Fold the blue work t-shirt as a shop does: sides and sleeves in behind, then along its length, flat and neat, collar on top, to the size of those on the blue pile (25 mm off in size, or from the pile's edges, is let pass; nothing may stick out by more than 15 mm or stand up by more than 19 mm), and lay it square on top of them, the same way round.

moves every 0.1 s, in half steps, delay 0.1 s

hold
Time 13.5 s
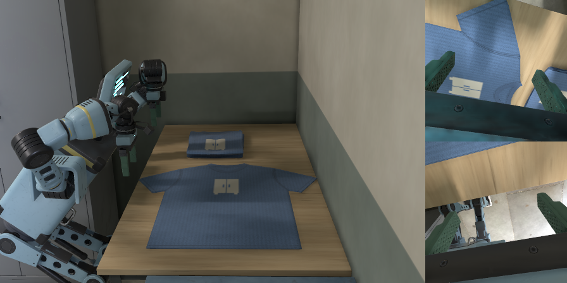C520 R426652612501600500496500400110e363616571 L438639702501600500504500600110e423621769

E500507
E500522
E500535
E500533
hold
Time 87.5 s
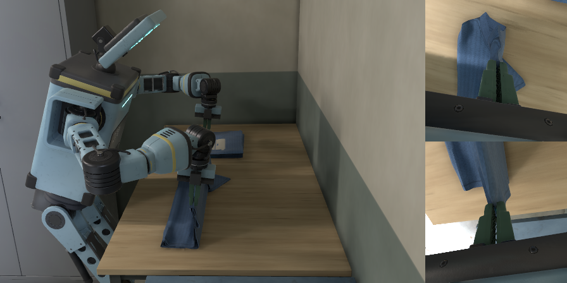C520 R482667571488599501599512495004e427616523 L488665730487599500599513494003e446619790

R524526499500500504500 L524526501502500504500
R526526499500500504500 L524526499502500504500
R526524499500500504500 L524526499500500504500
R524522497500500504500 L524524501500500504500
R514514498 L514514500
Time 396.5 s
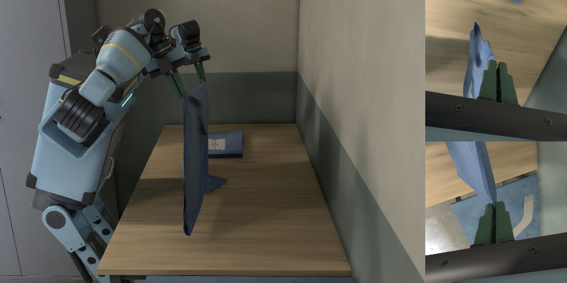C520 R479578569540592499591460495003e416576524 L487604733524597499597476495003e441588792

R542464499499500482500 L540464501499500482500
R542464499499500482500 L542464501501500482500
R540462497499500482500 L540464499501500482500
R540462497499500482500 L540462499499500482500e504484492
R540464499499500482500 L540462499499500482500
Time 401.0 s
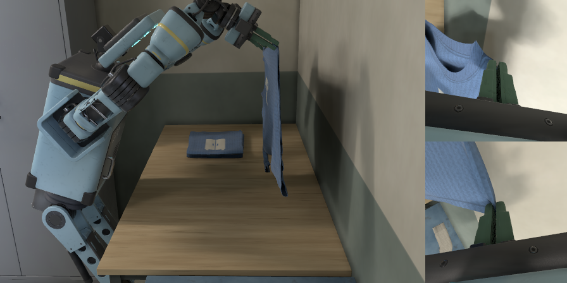C520 R543545567584554497553416497003e442566545 L552572730576565497565424496002e459580772

hold
hold
hold
hold
hold
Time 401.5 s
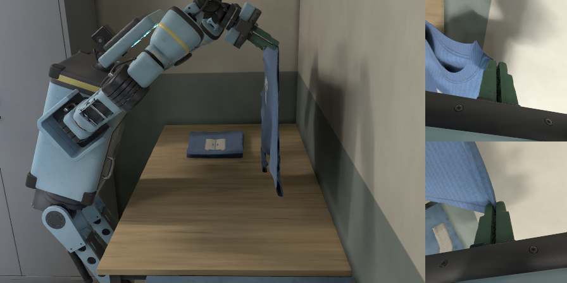C520 R543545567584554497553416497003e442566545 L552572730576565497565424496002e459580772

hold
hold
hold
hold
hold
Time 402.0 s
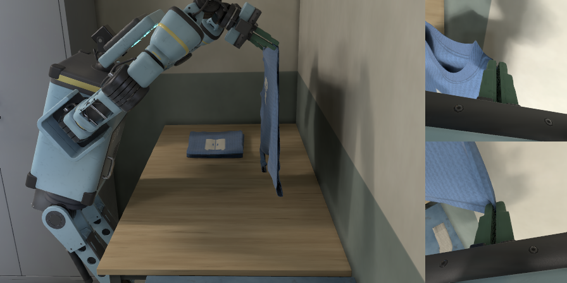C520 R543545567584554497553416497003e442566545 L552572730576565497565424496002e459580772

hold
hold
hold
hold
hold
R490506500 L490506500
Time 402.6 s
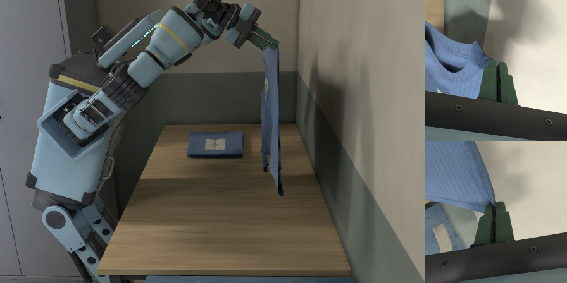C520 R543545567584554497553416497003e442566545 L552572730576565497565424496002e459580772

R480514501500500502500 L480514501500500502500
R474518501500500504500 L476518501500500504500
R474518501500500506500 L476518501500500506500
R476518501500502506500 L476518501
R478518503 L476518501500500504500
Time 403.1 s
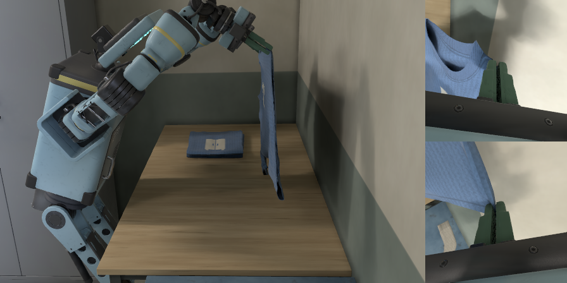C520 R538549567583556497556417497003e439568541 L547575730574567497567426496002e458582775

R478518503500500504500 L476518501500500504500
R476518501500500506500e484502487 L476516501500500504500
R476518501 L478516501500498504500
R474518501500500504500 L476518501500500506500
R472522501500500508500 L472522499500500508500e488498512
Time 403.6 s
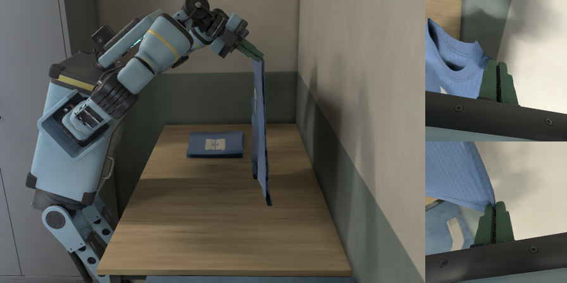C520 R532554567581559497559419496003e436570537 L541580731572569497569428496002e455584779

R466524501500500508500 L466524501500500510500
R464524503500500508500 L464524501500500512500
R462526501500500510500 L462524501500500512500
R464526501500500510500 L462524501500500512500
R464526501502500510500 L464526501500500512500
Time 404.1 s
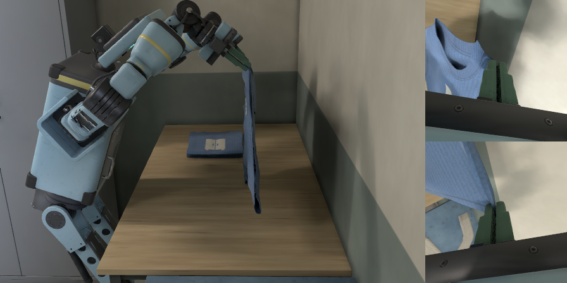C520 R523560568576565497564424496003e432572533 L532586731565576498576435496002e452585782

R462526501500500510500 L464526501500500512500
R462526501500500510500 L462526501500500512500
R462524501500500510500 L462526501500500514500
R462524501500500510500 L464526503500500514500
R464526501500500510500 L464524501500500512500
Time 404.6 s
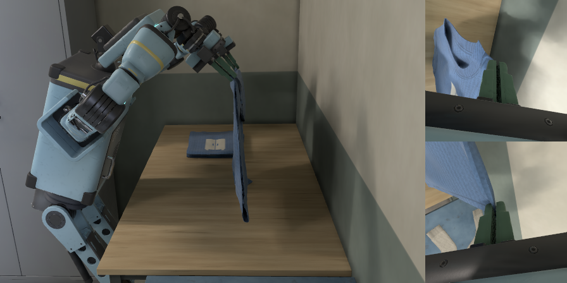C520 R513567568570571497571429496003e427575529 L522594731556583498582444495002e449587785

R464526501500500510500 L464524501500500512500
R462526501500500510500e480504489 L462526501500500512500
R462524501500500510500 L462526501500500512500
R462524501500500510500 L462524501500500512500
R464526501500500510500 L464524501500500514500
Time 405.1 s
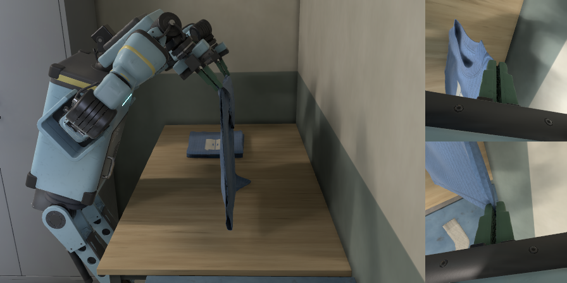C520 R503574568564577497577436495003e423578526 L512601732547588498588453495002e446589788

R464526501500500510500 L464524501500500514500
R464524501500500510500 L462524501500500512500
R464524501500500512500 L464524501500500512500
R466522501500500514500 L466522501500500514500e490496506
R466522501500500514500 L468522501500500514500e490498506
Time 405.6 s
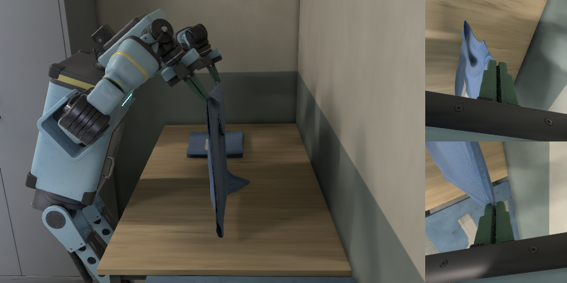C520 R493581569557582497582443495003e419581523 L502607732537593499593463495002e444591791

R468520501500500514500 L468520501500500512500
R468518501500500514500 L468520501500500512500
R468522501500500514500 L466522501500500514500
R466522501500500514500 L466522501500500514500
R466520501500500514500 L468522501500500514500
